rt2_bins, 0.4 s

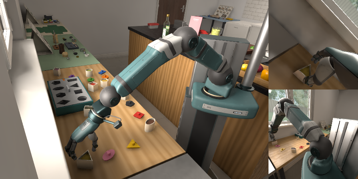R 558 -496 75, 0 0 -100, 69 -72 0, 59, tips 15 10 124, 24 83 125, 7 84 125. Base. Camera 1025 -210 643, -85 -20 -48, -25 97 5

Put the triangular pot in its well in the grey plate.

0 129 128 103 128 128 128 129 128 133 128 128 123 128 128 123 128 128 128 128
